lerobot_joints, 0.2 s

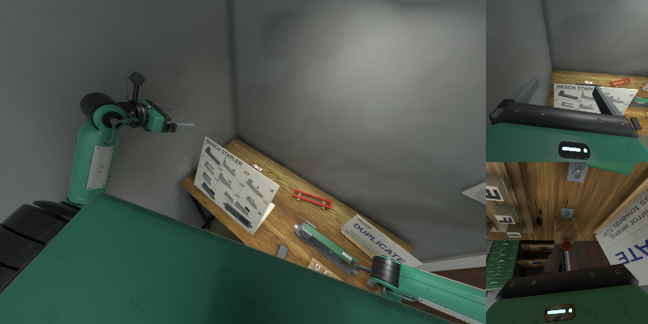R joints 52 67 -115 114 -151 82 -12, 297 -485 69, -1 -58 -82, 100 -3 1, 27. L joints 1 42 25 137 -119 83 -4, 492 375 474, 77 -29 -57, -41 -91 -9, 110. Torso joints 893. Base. Camera 124 24 836, 57 20 -80, 32 -95 0
{"right_j1.pos": 52.3, "right_j2.pos": 66.9, "right_j3.pos": -115.4, "right_j4.pos": 114.5, "right_j5.pos": -150.6, "right_j6.pos": 81.8, "right_j7.pos": -11.9, "right_grip.pos": 25, "left_j1.pos": 1.1, "left_j2.pos": 41.6, "left_j3.pos": 25.4, "left_j4.pos": 137.2, "left_j5.pos": -118.6, "left_j6.pos": 83.3, "left_j7.pos": -3.9, "left_grip.pos": 100, "t1.pos": 893.0, "forward.pos": 0.0, "left.pos": 0.0, "turn_left.pos": 0.0}

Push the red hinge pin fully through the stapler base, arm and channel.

{"right_j1.pos": 52.3, "right_j2.pos": 66.9, "right_j3.pos": -115.5, "right_j4.pos": 114.5, "right_j5.pos": -150.6, "right_j6.pos": 81.8, "right_j7.pos": -11.9, "right_grip.pos": 0, "left_j1.pos": 1.1, "left_j2.pos": 41.6, "left_j3.pos": 25.4, "left_j4.pos": 137.2, "left_j5.pos": -118.6, "left_j6.pos": 83.3, "left_j7.pos": -3.9, "left_grip.pos": 100, "t1.pos": 893.0, "forward.pos": 0.0, "left.pos": 0.2, "turn_left.pos": 0.0}
